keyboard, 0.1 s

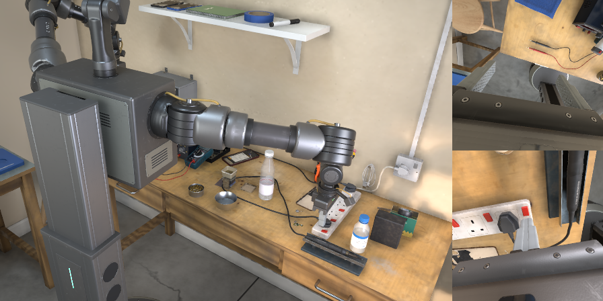R 352 890 1126, 0 100 1, -55 0 -84, 0. L -459 630 1676, 0 100 0, 86 0 -51, 110. Base. Camera 950, 1 48 88, 100 -3 0

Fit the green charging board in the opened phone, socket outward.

R> a3 r1 w2 i1 q4 z15
